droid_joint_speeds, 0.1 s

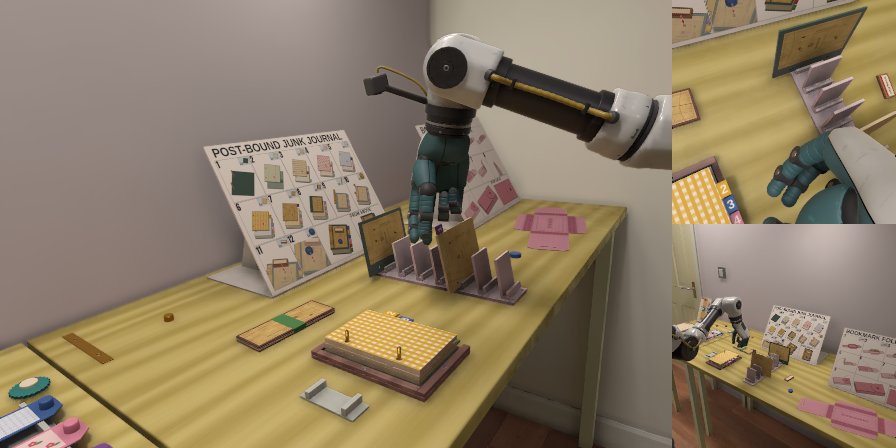R joints 29 1 84 -5 -103 77, 530 -238 918, 2 51 -86, 25 -84 -49, 15, tips 15 32 124, 24 62 125, 6 62 125, -10 40 66, -21 39 60. Torso joints 425. Base. Camera 437 377 1092, 33 -91 -25, -94 -32 -5

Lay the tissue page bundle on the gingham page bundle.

[-0.09, 0.09, 0.20, -0.10, 0.11, -0.61, 0.84, 0.000, 0.000, 0.000, 0.000, 0.000, 0.000, 0.000, 0.000, 0.000, 0.000, 0.000, 0.000, 0.000, 0.000, 0.000, 0.000, 0.000, 0.000, 0.00]
